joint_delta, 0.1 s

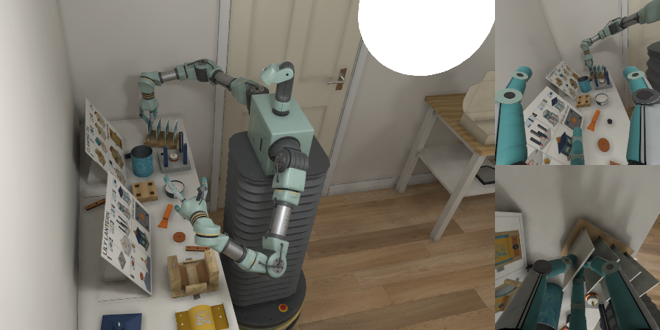R joints 81 67 -94 66 -116 93 -8, 483 -575 120, 0 0 -100, -94 34 0, 0, tips 0 -9 147, 6 5 146, -6 5 146. L joints 24 44 4 110 -83 89 -149, 441 203 368, 17 -98 -7, -96 -18 22, 142, tips 0 82 147, 71 -41 147, -71 -41 147. Torso joints 460. Base. Camera 625 1348 1491, -26 -72 -65, -96 27 9

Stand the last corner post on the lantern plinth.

R597519484537452606461499t500514492i486490491m513490490 L499500500500500500500500 B500500500
